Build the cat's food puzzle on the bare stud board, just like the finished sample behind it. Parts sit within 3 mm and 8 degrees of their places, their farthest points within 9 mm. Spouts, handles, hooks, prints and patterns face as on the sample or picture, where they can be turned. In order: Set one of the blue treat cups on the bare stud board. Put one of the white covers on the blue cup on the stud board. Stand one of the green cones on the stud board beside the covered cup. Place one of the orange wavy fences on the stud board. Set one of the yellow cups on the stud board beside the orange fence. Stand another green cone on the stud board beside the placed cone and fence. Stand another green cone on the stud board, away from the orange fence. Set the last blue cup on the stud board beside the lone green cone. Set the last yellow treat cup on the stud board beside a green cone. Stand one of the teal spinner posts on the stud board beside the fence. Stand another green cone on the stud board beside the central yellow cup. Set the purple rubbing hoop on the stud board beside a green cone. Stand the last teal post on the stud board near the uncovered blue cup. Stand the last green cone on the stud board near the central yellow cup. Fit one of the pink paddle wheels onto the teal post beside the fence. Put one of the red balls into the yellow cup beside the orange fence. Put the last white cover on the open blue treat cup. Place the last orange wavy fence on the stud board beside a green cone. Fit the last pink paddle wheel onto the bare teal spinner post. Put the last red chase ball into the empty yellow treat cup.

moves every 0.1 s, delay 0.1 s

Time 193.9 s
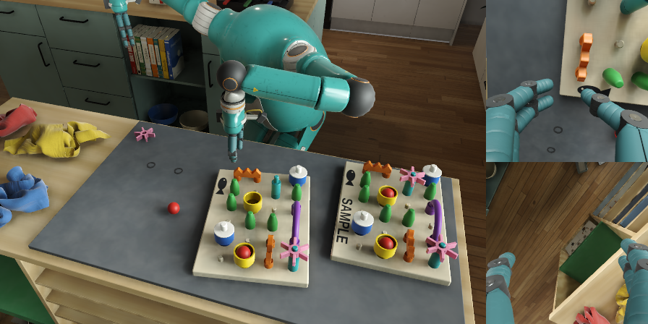C540 R391649608500600500539500408126t500425646i512574647m488574647e406621675 L486670470499600506493506400046t500532645i512469647m488469646e557629461

L455501531499492499500
L455503531499492500500
L455503531499492500500
L456503531499492500500e449499507
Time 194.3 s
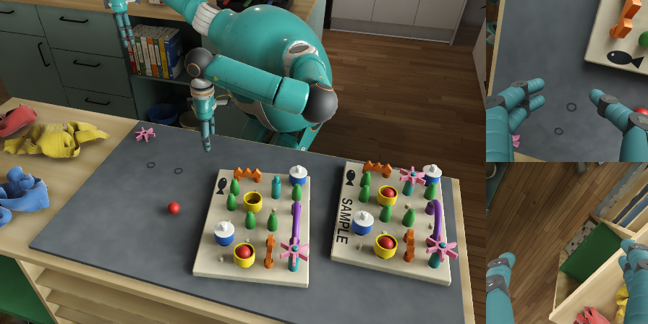C540 R391649608500600500539500408126t500425646i512574647m488574647e406621675 L467670484499600504506504400055t500537645i512464647m488464646e534631460

L455503531499492500500e450497511
L455503531499492501500
L455504531499492500500
L456503531499492500500
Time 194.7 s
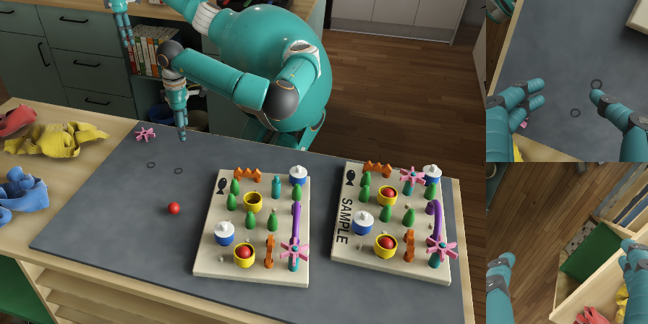C540 R391649608500600500539500408126t500425646i512574647m488574647e407620675 L448671497499600503517503402056t500537645i512464647m488464646e512630466

L455502531498492500500
L456503530498492500500e458496528
L458505528499492501500e460497530
L463508525499493501500e467500528
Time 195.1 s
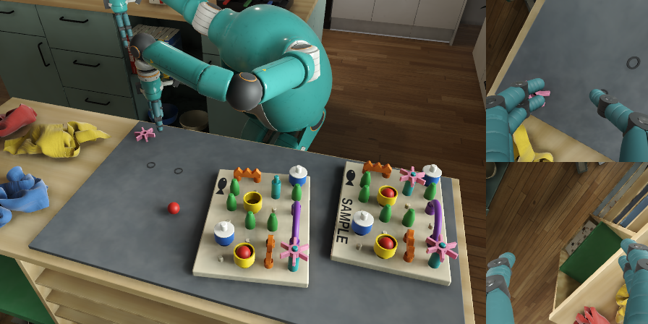C540 R391649608500600500539500408126t500425646i512574647m488574647e406620675 L429672511500600501529500404056t500537645i512464647m488464646e492629478

L472513519499495500500
L482516513500497500500
L491516506500498501500
L497512502
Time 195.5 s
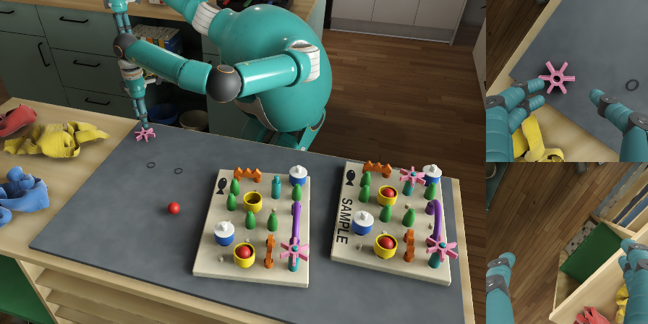C540 R391649609500600500539500408126t500425646i512574647m488574647e407620675 L419677518501600500536500407056t500537645i512464647m488464646e485631485

L500506500
L500502500
hold
hold
L500505500
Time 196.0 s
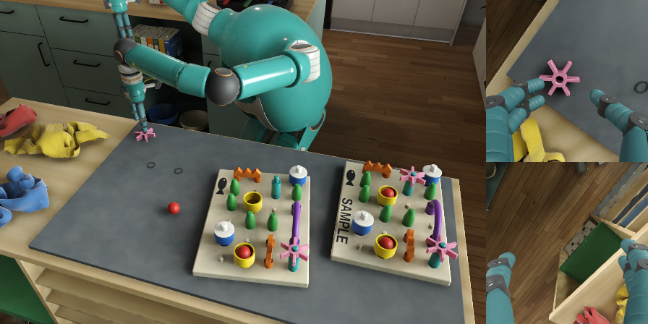C540 R391649608500600500539500408126t500425646i512574647m488574647e407620675 L418680518500600500536500407056t500537645i512464647m488464646e484633485

L500511501
L500518502
L501521502
L501520502
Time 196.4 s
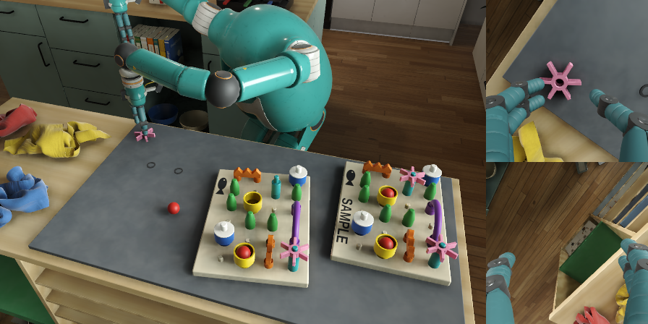C540 R391649608500600500539500408126t500425646i512574647m488574647e407620675 L418686519500600500536500407056t500537645i512464647m488464646e484637484

L500516501t500496500i500504500m500504500
L500511500t500495500i500505500m500505500
L500507500t500495500i500505500
L500503500t500495500i500505500m500505500
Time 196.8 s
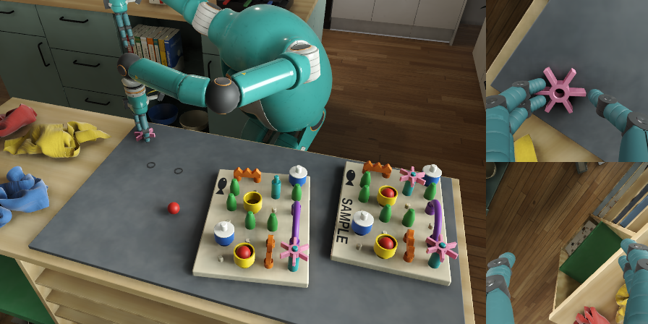C540 R391649608500600500539500408126t500425646i512574647m488574647e407620675 L418692519500600500536500407049t500533645i512468647m488467646e484640484

L500501500t500495500i500505500m500505500
Lt500495499i500504499
Lt500484496i500512497m500511498
Lt500475491i500519494m500518495
Lt500478492i500517495m500516495
